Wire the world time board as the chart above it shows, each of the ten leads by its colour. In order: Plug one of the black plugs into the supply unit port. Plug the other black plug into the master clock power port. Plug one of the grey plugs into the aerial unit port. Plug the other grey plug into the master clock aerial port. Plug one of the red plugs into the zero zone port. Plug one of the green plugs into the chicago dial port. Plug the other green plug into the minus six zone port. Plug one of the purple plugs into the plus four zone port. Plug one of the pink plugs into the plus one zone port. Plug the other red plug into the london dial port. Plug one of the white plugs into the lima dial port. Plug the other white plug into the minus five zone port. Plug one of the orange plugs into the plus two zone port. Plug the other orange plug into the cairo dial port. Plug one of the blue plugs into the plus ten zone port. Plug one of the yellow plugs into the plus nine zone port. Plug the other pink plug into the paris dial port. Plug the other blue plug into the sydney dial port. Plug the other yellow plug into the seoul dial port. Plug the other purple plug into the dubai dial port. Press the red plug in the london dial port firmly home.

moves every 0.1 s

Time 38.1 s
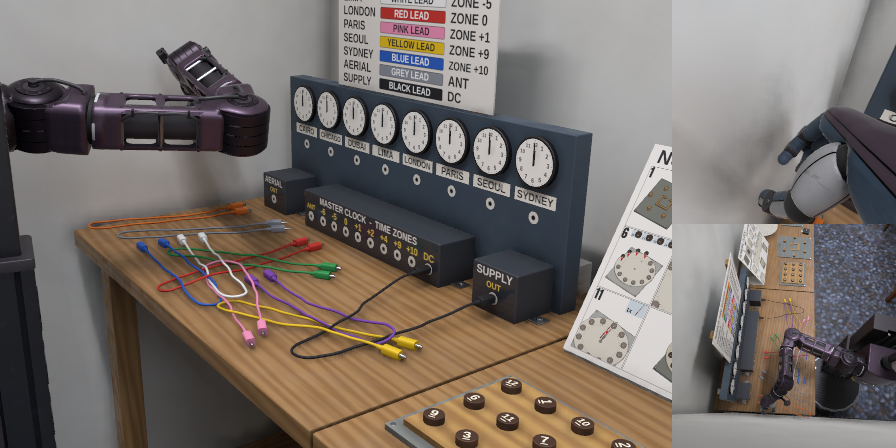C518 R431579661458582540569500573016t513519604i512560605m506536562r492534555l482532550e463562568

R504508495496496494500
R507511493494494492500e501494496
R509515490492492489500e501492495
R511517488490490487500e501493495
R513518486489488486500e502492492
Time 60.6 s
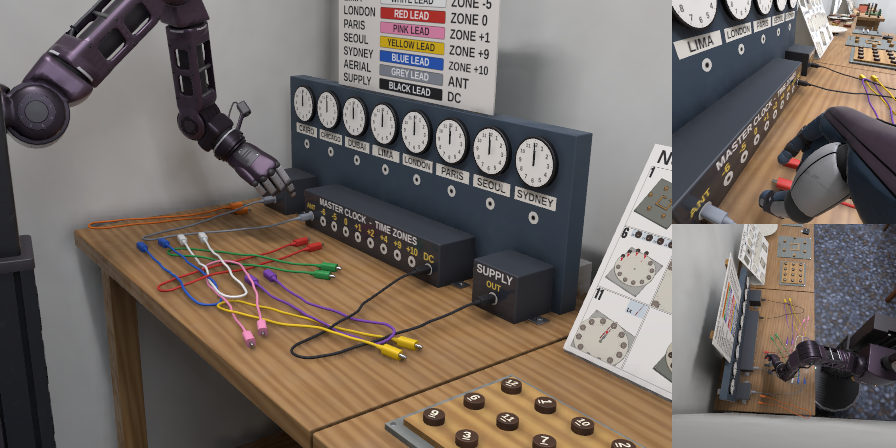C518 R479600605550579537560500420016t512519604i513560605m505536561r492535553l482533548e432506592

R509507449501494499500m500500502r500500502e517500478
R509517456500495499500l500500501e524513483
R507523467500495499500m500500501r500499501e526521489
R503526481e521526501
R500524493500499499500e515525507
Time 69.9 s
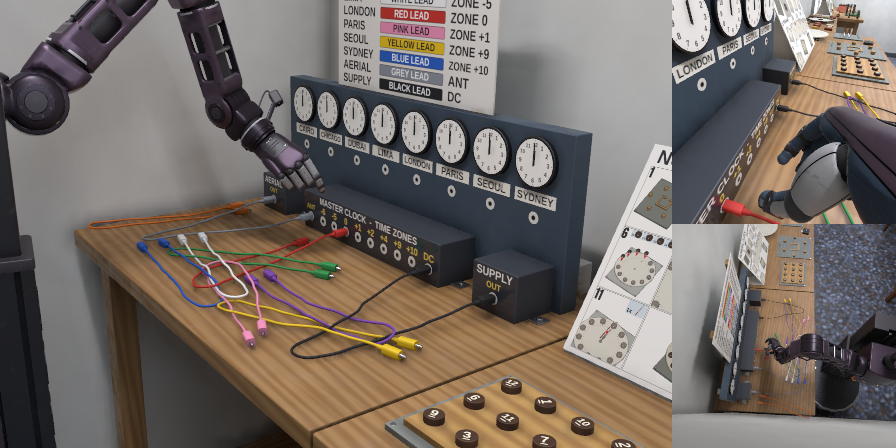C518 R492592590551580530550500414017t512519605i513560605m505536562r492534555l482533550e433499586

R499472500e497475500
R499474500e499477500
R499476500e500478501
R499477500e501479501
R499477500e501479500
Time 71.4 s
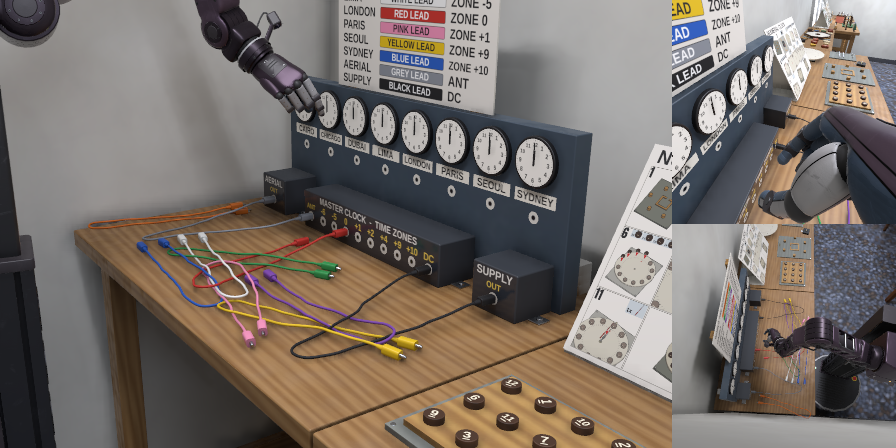C518 R492560590551581530550500414017t512519605i513560605m505536562r492534555l482533550e433465586

hold
hold
hold
hold
R498512494500509499500
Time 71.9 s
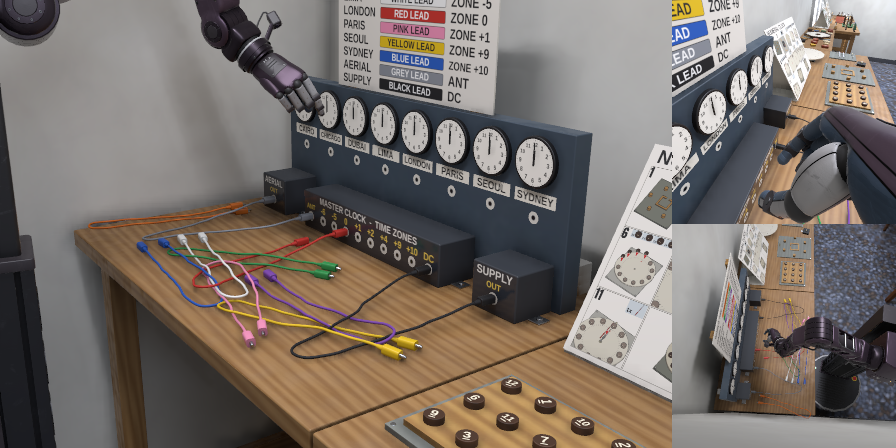C518 R492560590552580529549500413017t512519605i513560605m505536562r492534555l482533550e434465586

R497527489500518498500
R498540487500525498500
R498546487501528498500
R497549486501529498500
R497548486500529498500
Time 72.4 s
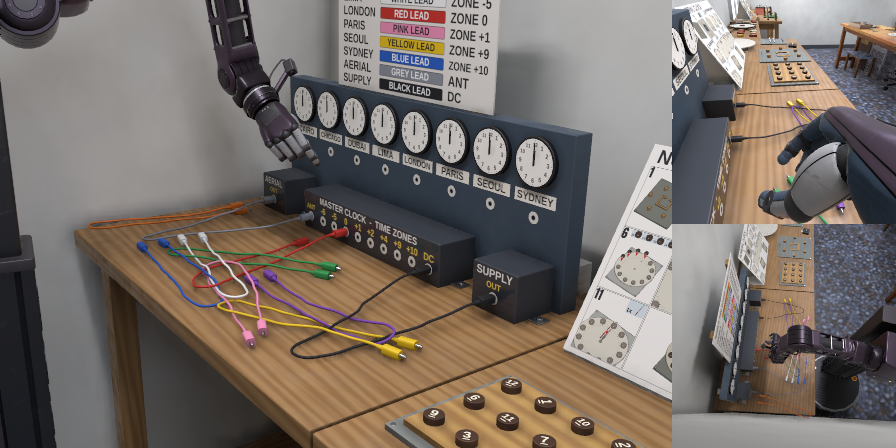C518 R492582582562578503505500400016t512519605i513560605m505536562r492534555l482533550e445484593

R497549486500530498500
R498548487500530497500
R499548489500529497500
R499547491499527498500
R499540495500518499500
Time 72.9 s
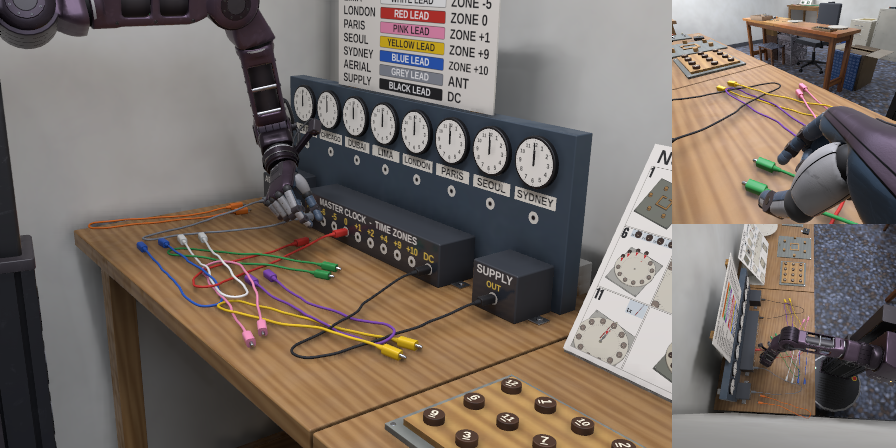C518 R492605576559576473459499409016t512519605i513560605m505536562r492534555l482533550e457514587

R498531498500508499500
R498517500500502499500
hold
hold
hold
hold
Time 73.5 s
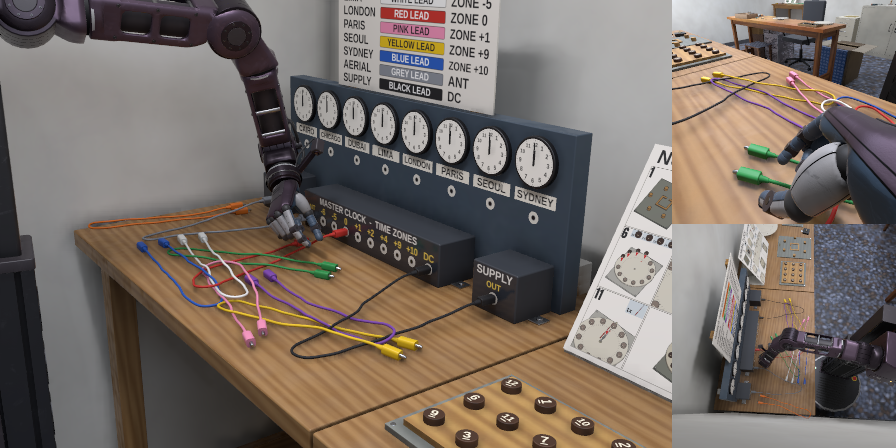C518 R491613575558575468452499412016t512519605i513560605m505536562r492534555l482533550e458525584

R506504491500498500500t501504500i500498500
R512509483501497500500t501512498i501490498m500500499r500500499l500500499
R513513482501497500500t500504499i500497499m500500501r499500500l500500499
R510514486500497500500t501512497i501489497m500500499r500500498l500500498
R505514492500498500500t500495501i499503501m500500501r500500501l500500501
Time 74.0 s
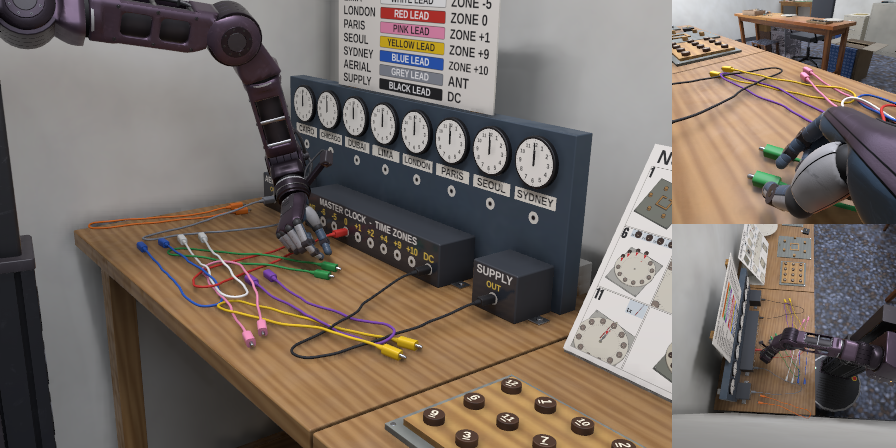C518 R497618569559576471456500410005t513527603i513553604m506536562r491534555l482533549e458529582

R502512497r500500501
R499508500i499506502
hold
hold
hold
Rt499506500i500495500
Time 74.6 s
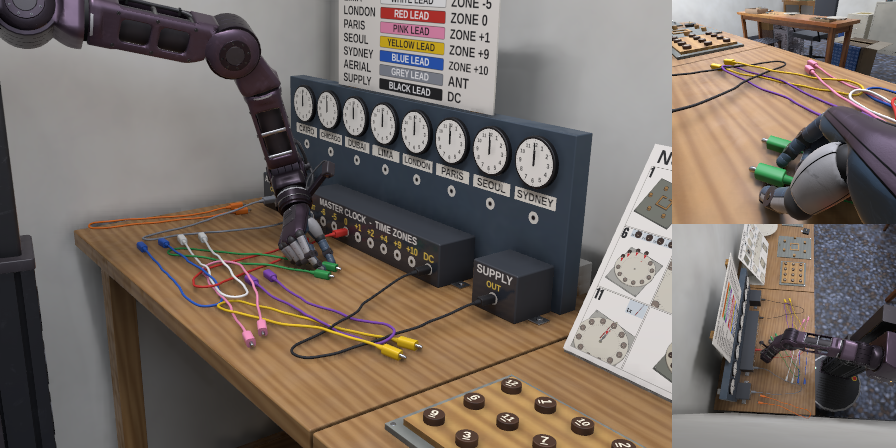C518 R497622568559576471456500410012t513522605i513557605m506536562r491534556l482533550e458533581

R500499500
R500500499i500495500
R500500499t500505500i501495500
Rt500505500i501495500
Rt500502500i501497500
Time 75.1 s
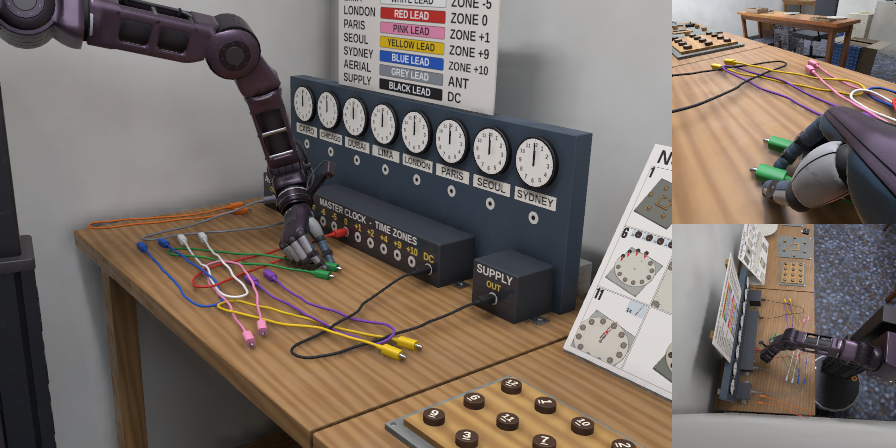C518 R498622568559576471456500410003t513528605i513551606m506536562r491534556l482533550e458533581

Rt500505498i501494498m500500499r500500499l501500499
Rt500510496i501489496m500500498r500500498l501500498
Rt500512495i501488495m500500497r500500497
R503493497500499500500t500508497i501493497m500500497l501500498
R509480492500498499500m500500497r500500498l501500498
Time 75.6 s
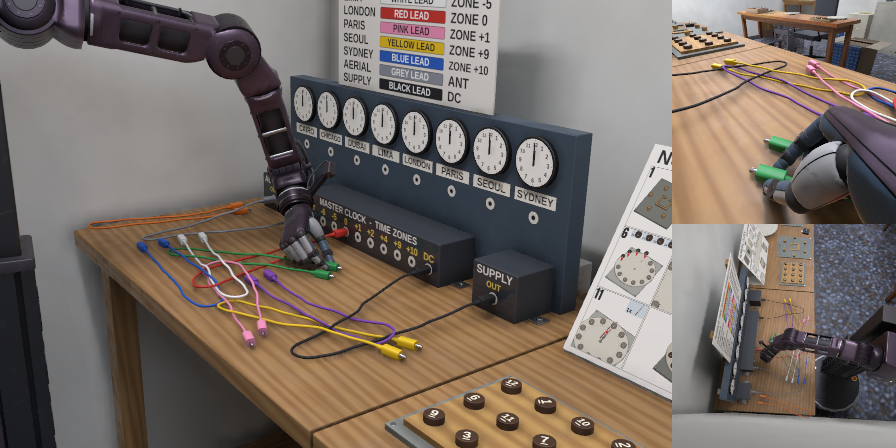C518 R498622568559576472456500410002t513529604i513549605m506536560r492533554l482533549e458532581

R518468490501494499500t501508498m500500497r500500498
R524461490503489498500r500500498l500500498
R516463504503485498500m500500497r500500498l500500498
R496469526503483498500
R479477544503482498500m500500497r500500498l500500498
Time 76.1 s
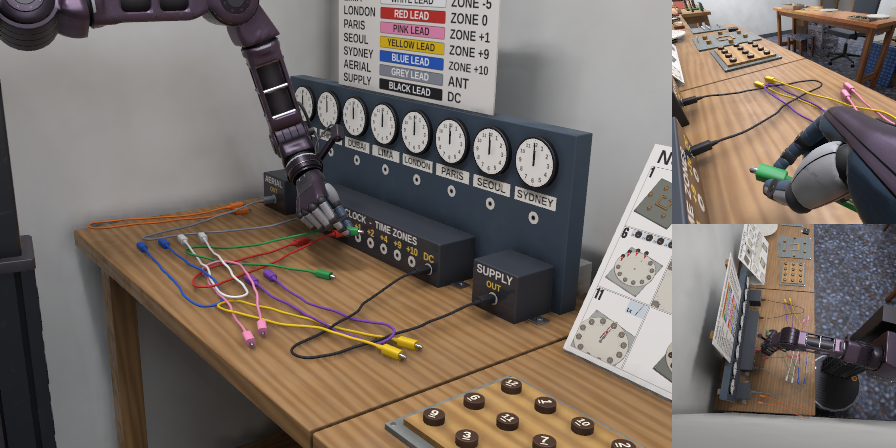C518 R506606567565575485473504404002t513529604i513550605m506537556r492533551l482533546e456512589

R471482550504482498500
R469484550504483498500t501510497i502490497m500501498r500501498l500501499
R469485550504483498500t501512496i502489496l500501499
R469485550505483499500t501513495i502487495
R469485550505482499500t502515494i502485494r500501499l500501499
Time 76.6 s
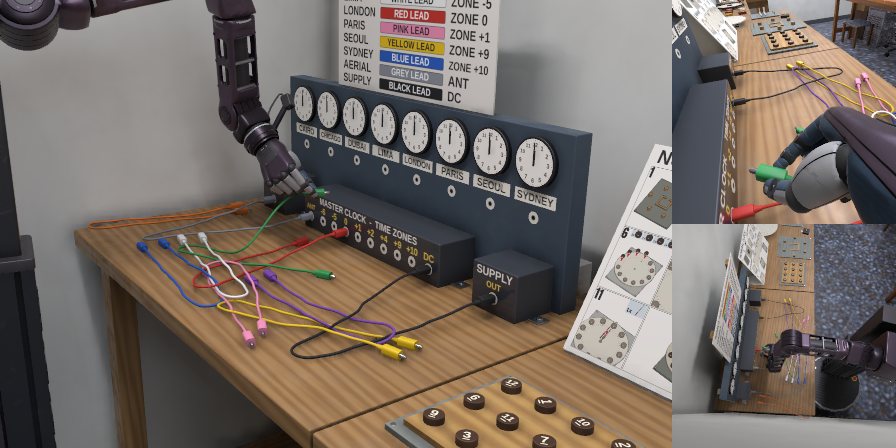C518 R490597596567573514507512401002t513529604i513550605m506538553r492534548l482534544e451501595

R470485550504482499500t502517494i503483494
R471486550504483500500i503483493
R475487551505483500500t502517494r500501499e493496508
R482489553505482500500i502482492l500501500
R499494548504482500500
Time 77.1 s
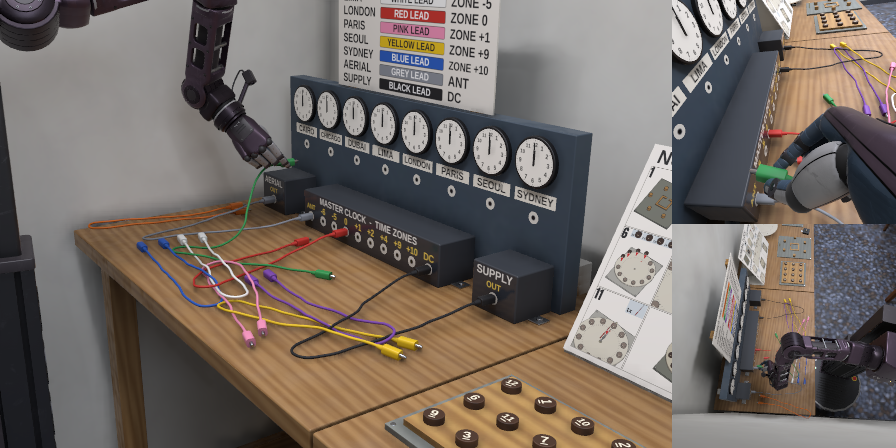C518 R477590623559570540537520409001t513529604i513549605m506538553r492535547l482535543e447498598

R521501538504484501500
R533504528503487501500
R533504520502492501500
R523502512501496500500
R510500505501498500500
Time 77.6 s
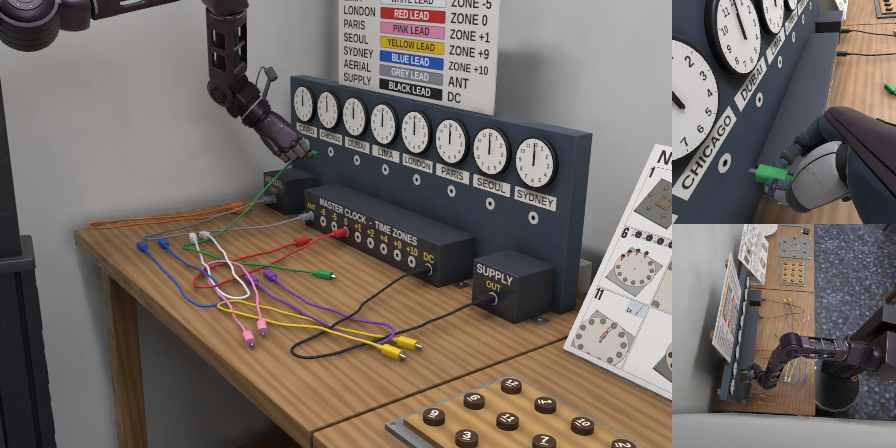C518 R489591638550569553553524419001t513529604i514549605m506538553r492536547l481535543e449502597

Rt503515494i502486494r499501500
Rt503509497i501491497
Rt503507498i501493498
Rt502507498
hold
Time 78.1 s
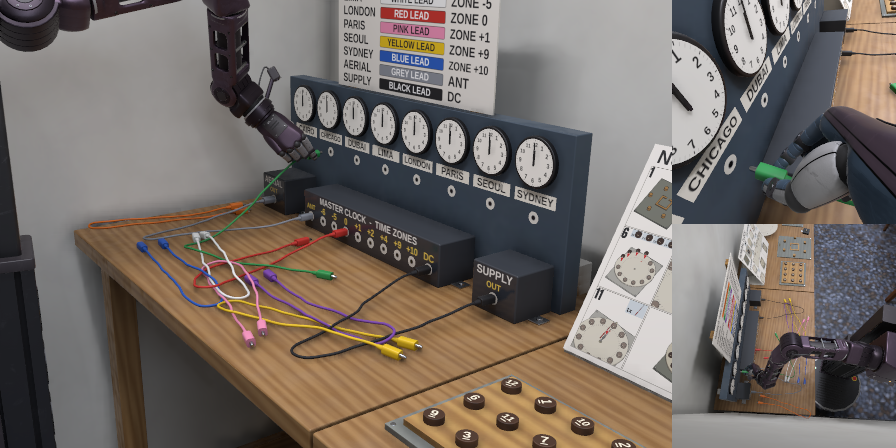C518 R490591639549569554554524419002t514529604i513550605m506538553r491536547l481535543e449502597

Rt500507498
R501499500501500502500
R505499502501500507500t500506498l501499500
R508498504502499511500i501493498m500500501r500499501
R509498505502499512500l501499501
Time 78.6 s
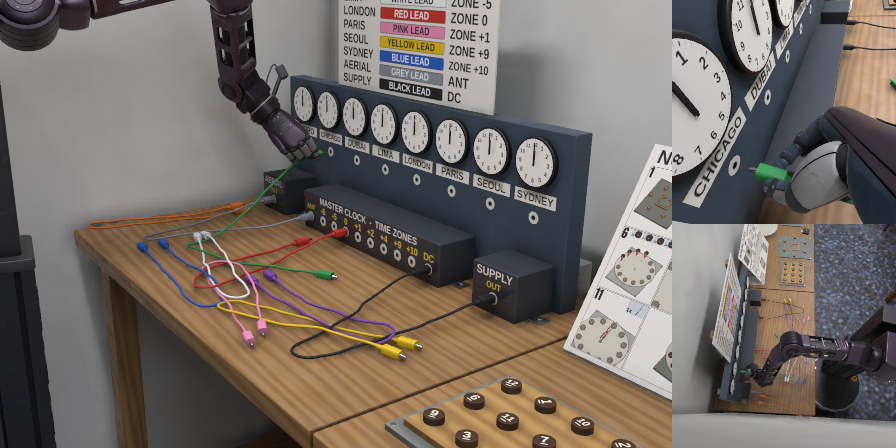C518 R491591640543572555552530420002t513529604i514550605m506538553r491536547l482535543e450500596

R507498504502499509500i500494498
R506499504t501506499m500500501r500500501
R504499503
R504499503500500500500
R503499502
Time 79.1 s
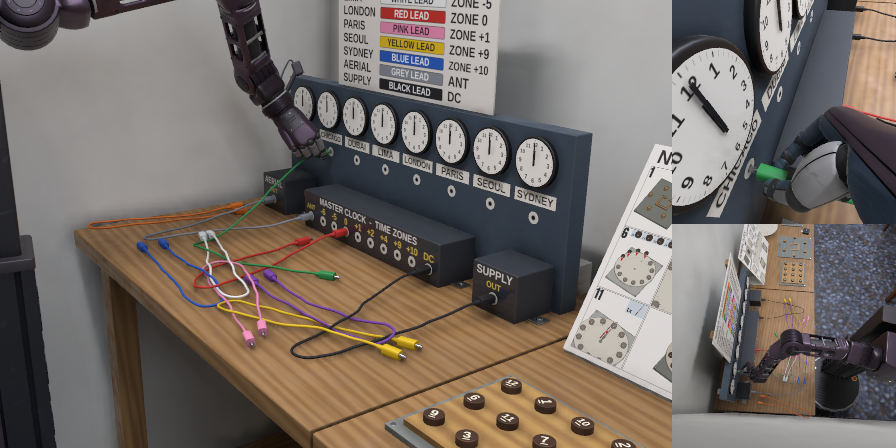C518 R495591642536574556550536421002t513529605i513550605m506537554r491535549l482534544e451501594

Rt502506498
Ri501493498
Rt503507498i501492498
Rt503509498i502491497m500500499r500500499
Rt503510497i502489496r500501499l500501499
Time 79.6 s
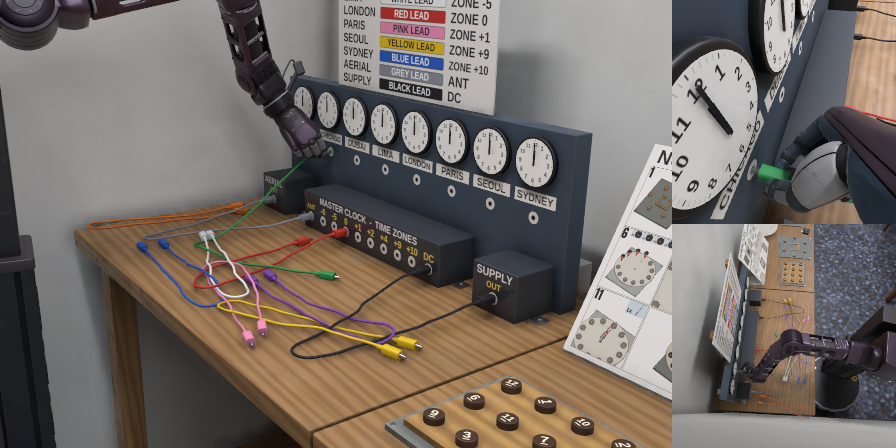C518 R495591642536574556550536421002t513529604i513550606m506537554r491535549l482534544e451501594

R500499501t503513495i502486494
R501499502t504521491i504479490
R502499503t505523490i505477489r500500499
R503498504
R504498504m500500499
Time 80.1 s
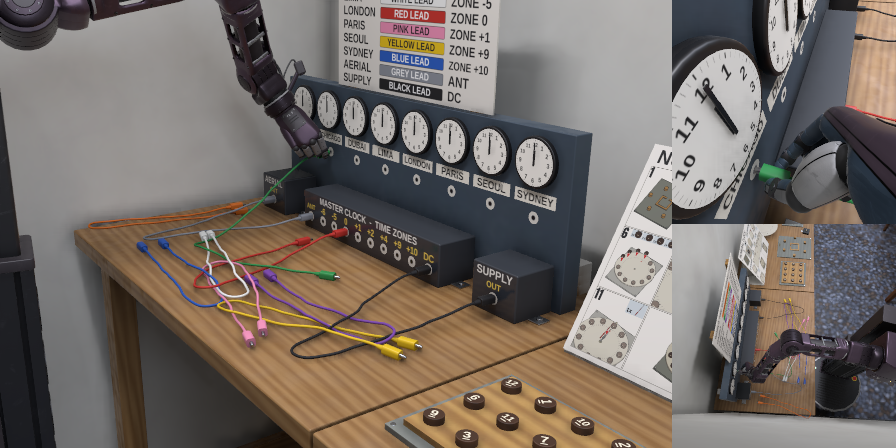C518 R495590642536574556550536421001t512530604i513550605m506537554r491536547l482535543e451502594

hold
hold
R502499503
hold
hold
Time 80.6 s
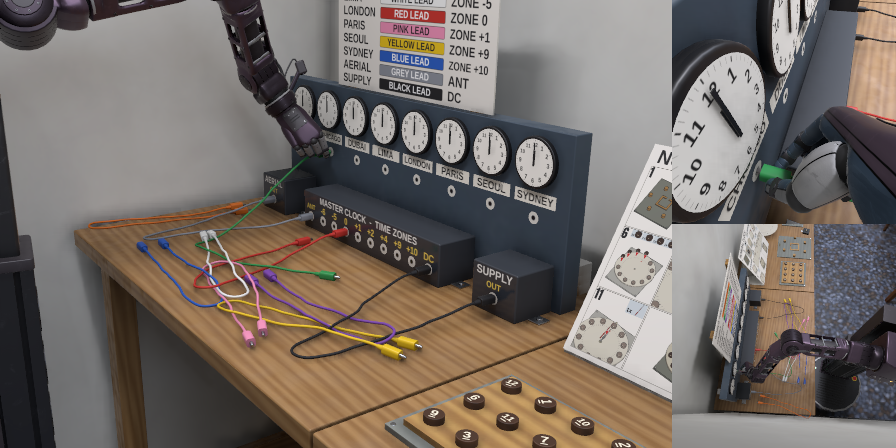C518 R496590643536574556550536421001t512530604i513550605m506537553r491536547l482535543e451502594

R503498504
R504498506
R505497507
R506498507
R505498507
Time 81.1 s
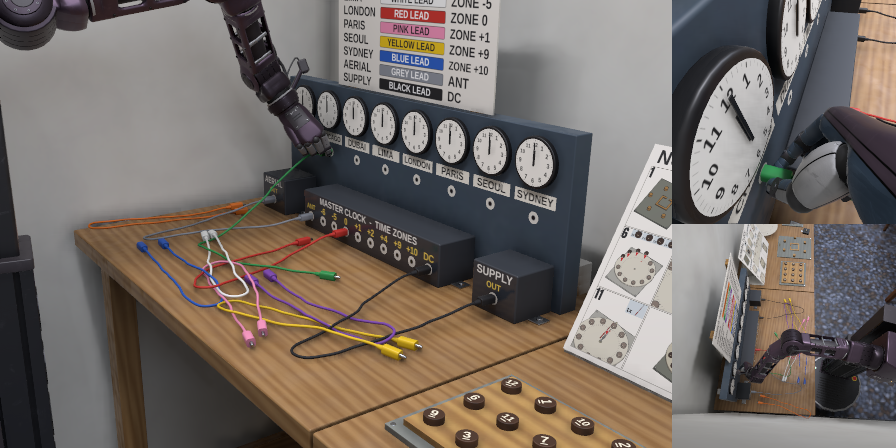C518 R497590644536575556549536421000t511531604i513550605m506537553r491536547l482535543e452503594

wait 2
Rt508522490
hold
R502499503t504511496i502488496
R500499500500500500500t499500500i500499500
R499499498t500498500i500502500
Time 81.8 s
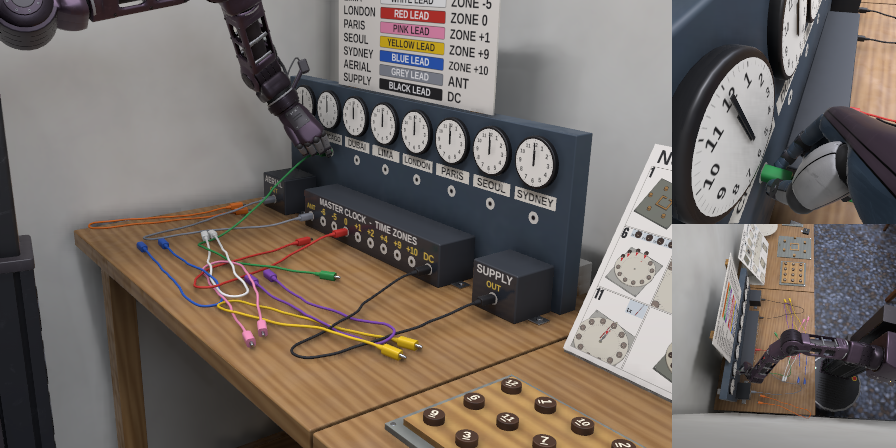C518 R497590643536575556549536421002t511529604i513551606m506537553r491536547l482535543e452503594

R499499499t500496500i500504500
R495492496500501499500t501491500i500509500m500500502r500500501l500500501
R488481491499502499500t502490500m500498503r500499504l500498504
R477476482498506498500t502493501i500505500m500499507r500499503l500499503
R466480472496513497500r500498505l501498504
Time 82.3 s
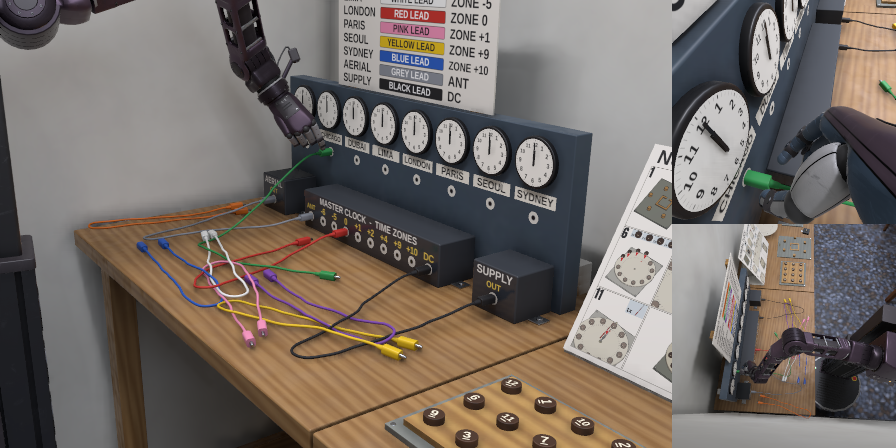C518 R493584640539575554547534418016t512519604i513560606m506536556r492535550l482534546e449494595

R466491461494518497500m499500505r500500503l501499503e488481506
R477504451493520497500m499500503e493492505
R491513445493520498500r500500502e500502502
R499518442493520498500r500499502l500500501e505509499
R503519441492520498500m500501501r500499502l500500501e508515498
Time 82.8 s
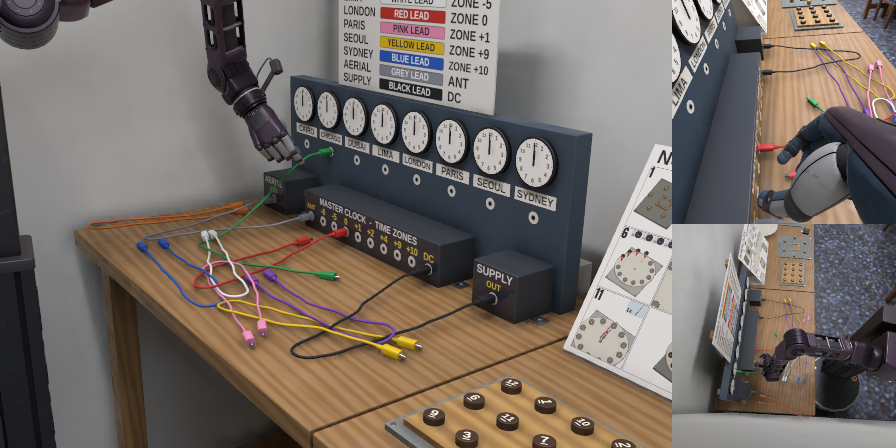C518 R485587612558577527515522404017t513519605i513560605m505536561r492534555l482533549e446490596

R504519442492520498500e509517497
R505519444492520499500e510518496
R505519444492520500500
R505520444493520500500
R505520445493520501500
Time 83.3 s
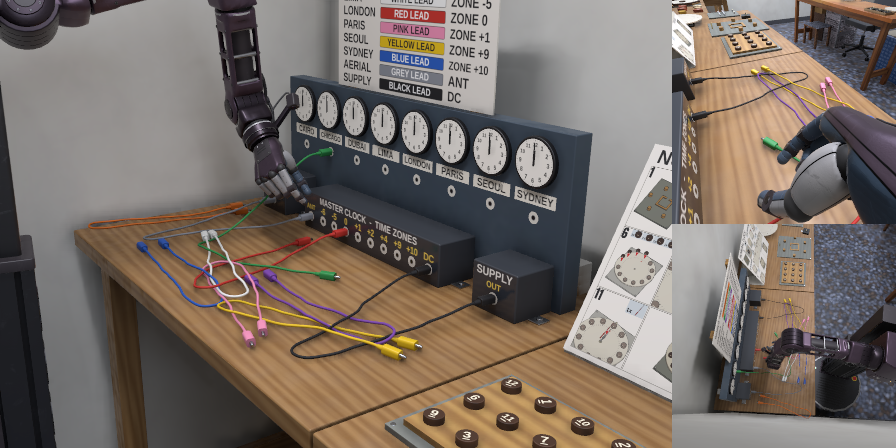C518 R488598582563578495481509402017t513519605i513560605m505537562r492534555l482533550e451499593

R505523447493520501500
R505526454493518501500
R503529467494514501500
R501529484497508501500
R499522496
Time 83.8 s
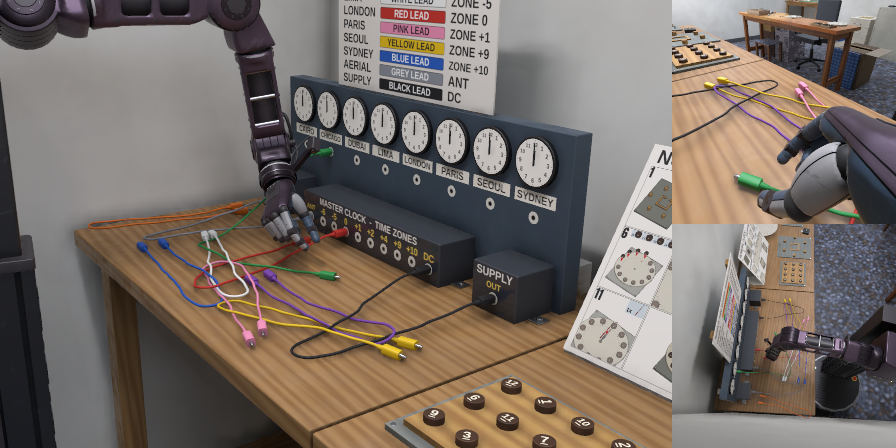C518 R490612564557578473458500409017t513519605i513560605m505537562r492534555l482533550e457515587

R498511500
hold
hold
hold
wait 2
R507504493t500504499i500497499
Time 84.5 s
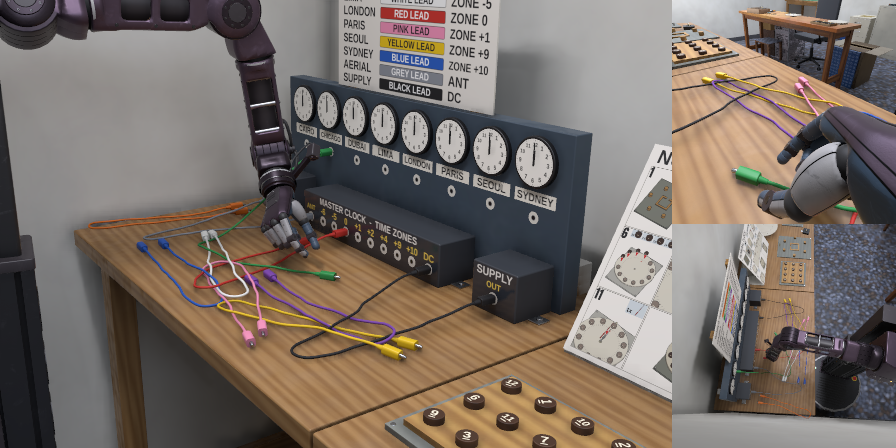C518 R490614564557578474458500409017t513519605i513560605m505537562r492534555l482533550e458518586

R513509486500501500500t501512497i501489497m500500499r500500499l500500499
R514513485t500505499i500496499m501500500r500501500l501500500
R511514488t501512497i501490498m500500498r500500498l500500499
R505514493t499495502i499504502m500500501r500500501l500500501
R501512498t500503500i500497500m499500500r500499500l500501500
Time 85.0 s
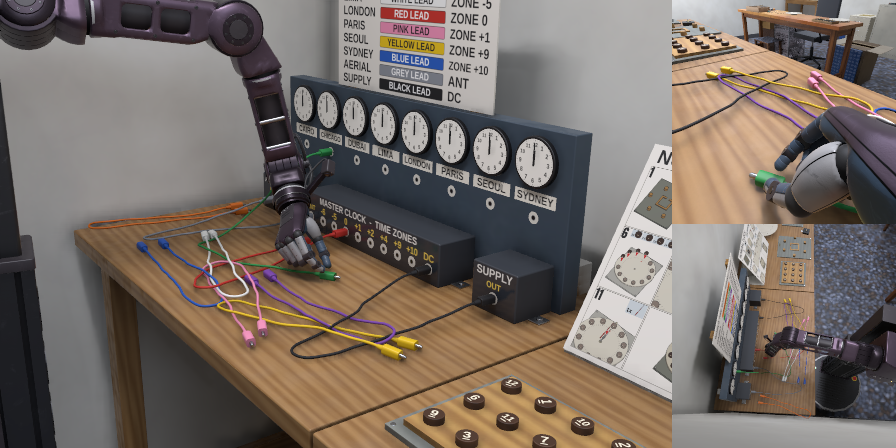C518 R496619558557578473457500410002t513529603i514551603m505537561r492534554l482533549e459526582

R499507501t499493502i499506502m500500501r500500501l500500501
hold
R499500500
Rt500497500
hold
Rt500505500i500494500
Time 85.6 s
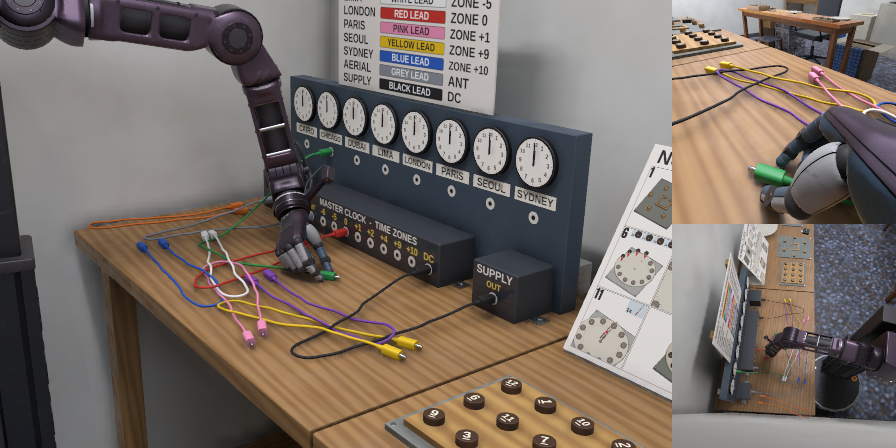C518 R496622558557578473457500410012t513522604i513557606m505537562r492534555l482533550e459528581

R500500500t500505500
Ri501493499
R500500500t500505500i501493500
R500500500i500494500
Rt500502499i500497499
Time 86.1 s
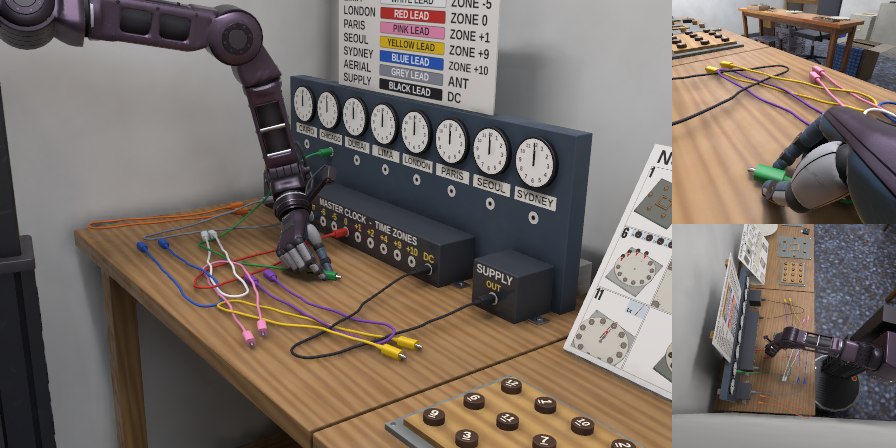C518 R497622558557578473457500410003t513527605i513550606m505537562r492534555l482533550e459528581

Rt500507497i501492496m500500499r500500498l501500499
Rt501512495i503487494m500500497l501500498
Rt500509497i501492497r500500497
R500498499t500507498i501495498m500500497l501500498
R506487494500499499500i500494498m500500497r500500498l500500498
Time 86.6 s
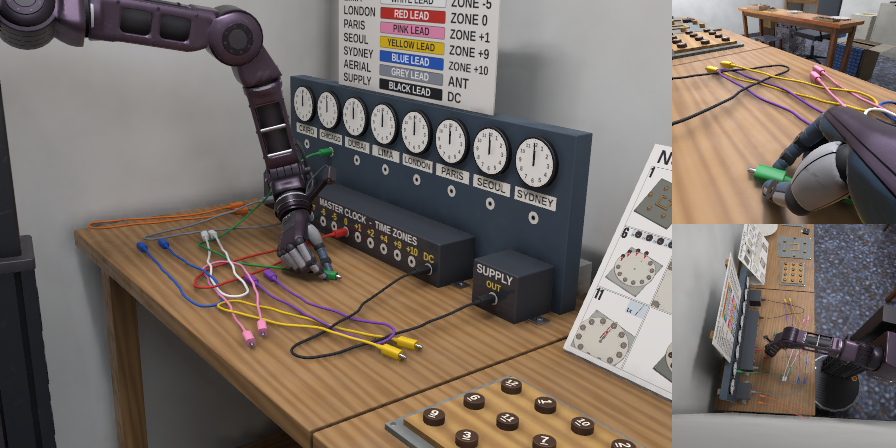C518 R497622558557578473457500410002t513528604i513549605m505537559r492534553l483533548e459528581

R513474490500497499500r500500498l500500498
R521464491501490499500m500500497r500500498l500500498
R521461497502484499500r500500498
R502469516503481500500m500500498r500500498l500501498
R479481535503481500500
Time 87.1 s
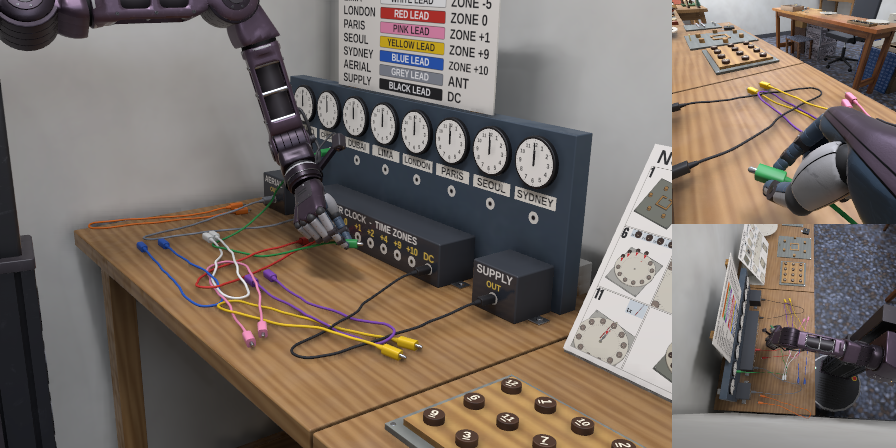C518 R504607558562578487476503403003t513528604i513549605m505537555r492533550l482533545e456512588

R466488546503480500500t501507498m500501498r500501498
R462491548503480500500t501509498i501491497l500501499e487480517
R462492547504480500500t501511497i502489496l500501499
R462493548504480500500t501513496i502487495m500500499r500501499
R463493547504480501500t502514495i503486494l500501499
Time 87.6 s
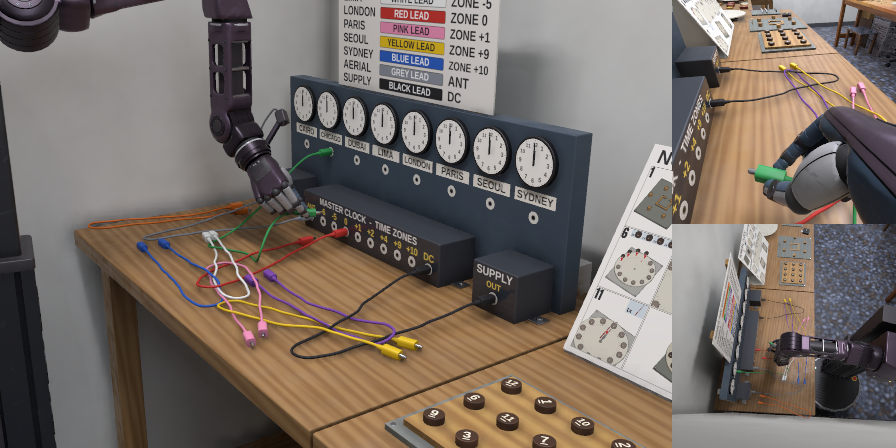C518 R486602583561578514512509401002t513528604i513549605m506538553r492535548l482535543e450502596

R465496545503480501500t502516494i503484493
R474510539503480501500t502517494i503483493r499501499
R486525531503481501500i502484493
R506534524503481502500t503517494
R521536519503483502500
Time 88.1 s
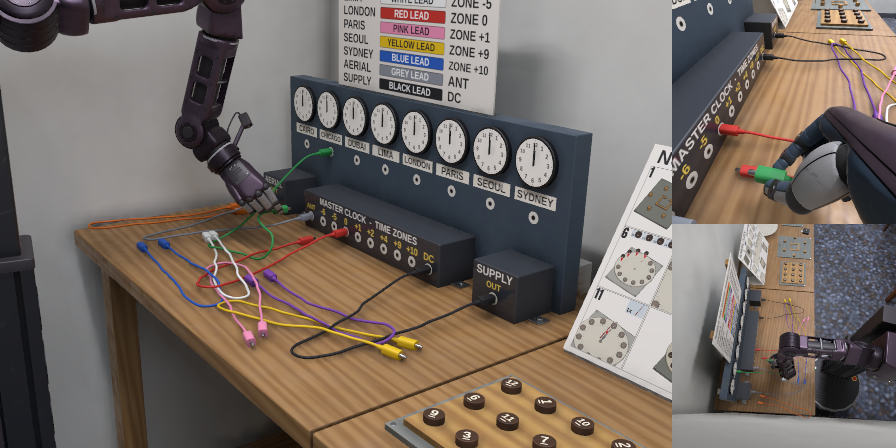C518 R475607601552578536541514410002t512529604i514549605m506538553r491536547l482536543e453510594

R527528516502488501500
R523517513501493501500
R514508507
R505503502
Rt502514495i502487495
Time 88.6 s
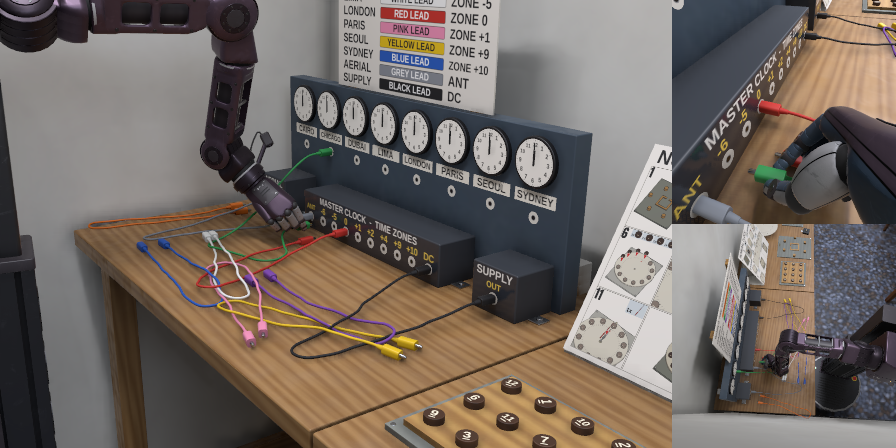C518 R485618609544578545554517418002t513529604i513549605m506538553r491536547l482536543e456519589

Rt502508497i501492497
Rt502507498i501494498
hold
Rt501507498
R500499500
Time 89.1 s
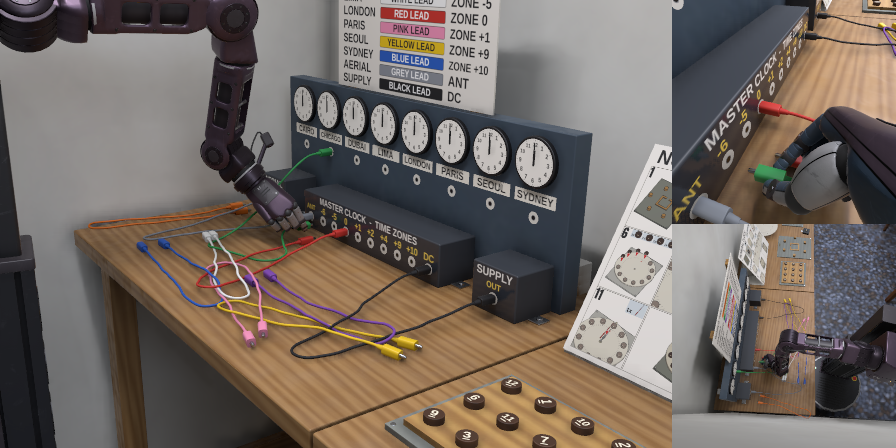C518 R485618608544578545554517418003t513528604i513549605m506538553r491536547l482536543e456519589

R503499502500502500500t501506498i501494498m500500501r500500501
R506498503500503500500l500499501
R507498504500504500500i501495498
R507498505500504499500t501505499r500500501
R506498504m500499501l501500501
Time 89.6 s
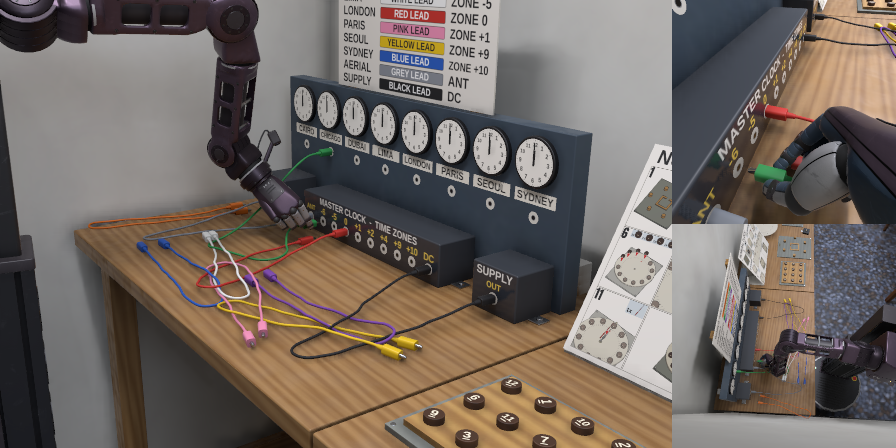C518 R488617610546578543551517415003t513528604i513550605m506538554r491536548l481535544e456519588

R505499504
R504499504i500495499
R504499503
R502499502
Ri501494498m500500501
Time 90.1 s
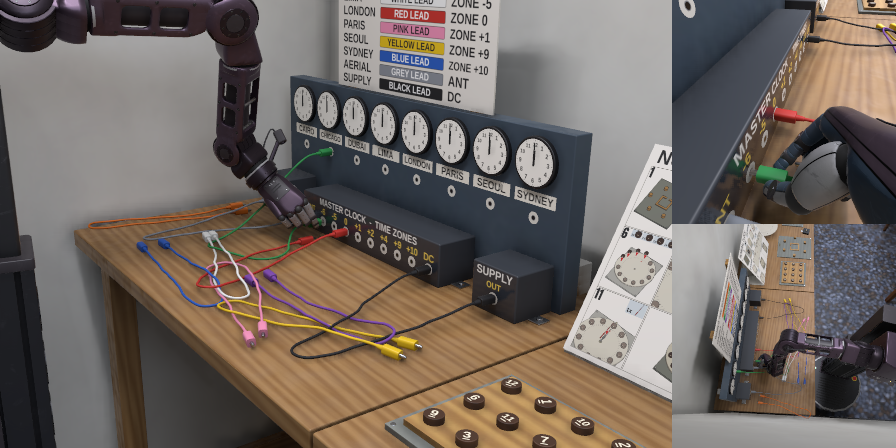C518 R491617612547577542550517415003t513528604i513550605m506537555r491536549l482535544e457520588

Rt502507498i501492498
Rt502508497i501491497m500501499r500500499l500500499
Rt503509497i502490497
Rt503510497i502489496
R501500501t503517494i503482493
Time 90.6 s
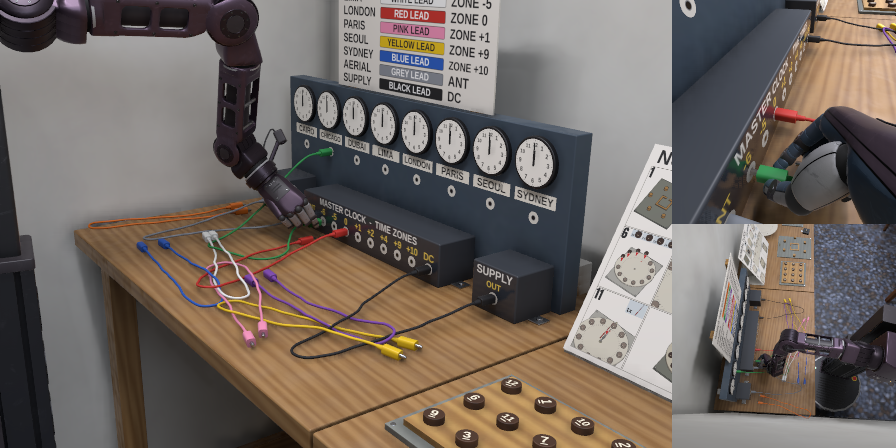C518 R491617612547577542550517415002t513529604i513550605m506538554r491536548l482535543e457520588

R502500503t503522491i504477489
R503500504m500500499
R504500505t505523490i505476488r500501499
R504500505
hold
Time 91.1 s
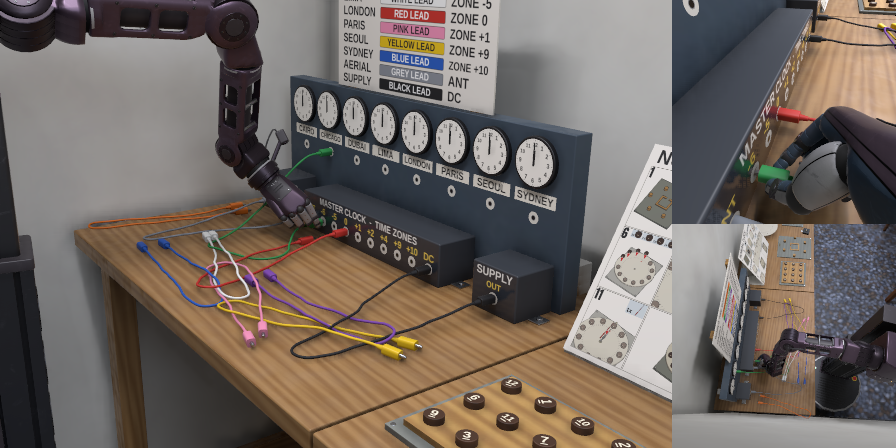C518 R492618612547578542549517415001t512530603i513549605m506538553r491536547l482535543e457521587

hold
R504499505
R505498507
R506498508
R506498509
